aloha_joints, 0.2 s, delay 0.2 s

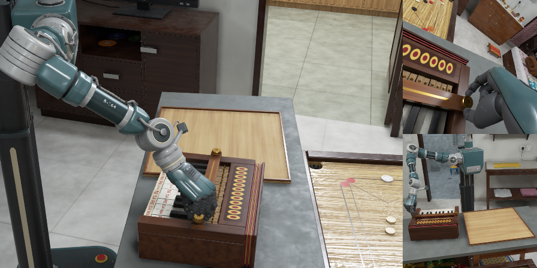R joints 12 110 -47 104 60 -28 66, 411 -562 148, 0 0 -100, 84 -54 1, 9, tips 8 31 123, 19 66 125, 6 45 63, -10 43 56, -22 41 51. Torso joints 727. Base. Camera 264 -1615 960, 12 86 -49, 99 -13 2
[0.206, 1.921, -0.812, 1.816, 1.053, -0.481, 1.155, 0.09, 0.008, 0.031, 0.123, 0.019, 0.066, 0.125, 0.006, 0.045, 0.063, -0.010, 0.043, 0.056, -0.022, 0.041, 0.051, 0.727, 0.000, 0.000, 0.000]

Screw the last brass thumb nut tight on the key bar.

[0.074, 2.012, -0.779, 1.763, 1.528, -0.244, 0.586, 0.31, 0.013, 0.014, 0.124, 0.017, 0.081, 0.125, 0.006, 0.043, 0.070, -0.010, 0.041, 0.062, -0.021, 0.039, 0.056, 0.727, 0.000, 0.000, 0.000]
